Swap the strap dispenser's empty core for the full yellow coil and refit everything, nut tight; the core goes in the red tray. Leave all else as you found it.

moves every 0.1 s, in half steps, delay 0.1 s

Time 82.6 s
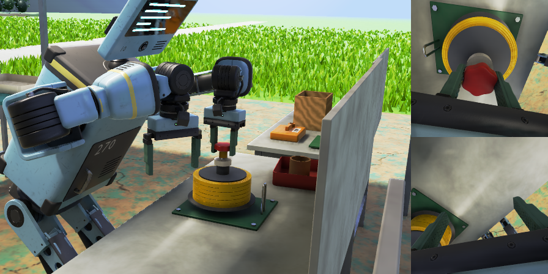C515 R482595520500600500415500448110e420557480 L514602582500600500425500567048e528557658

L501502502500618500500
L501502502500616500500
L501502502500618500500e502516496
L501502502500618500500
L501502502500618500500e502510499
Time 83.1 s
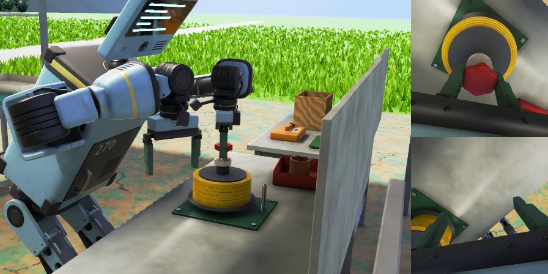C515 R482595520500600500415500448110e420557480 L514602582500600500527500596048e529561657

L503502501500616500500
L503500501500616500500
L502500499500616500500e502514499
L502500499500610500500
L502500499500568500500
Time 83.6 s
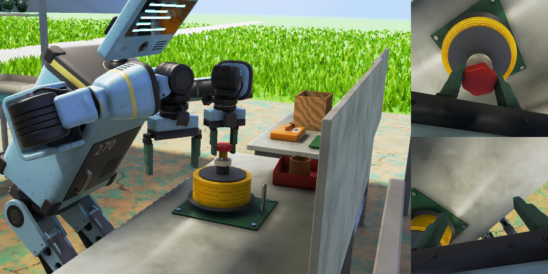C515 R482594520500600500415500448110e420557480 L514602582500600500598500520048e529564657

hold
hold
L502500499500500500500
hold
L502500499500500500510
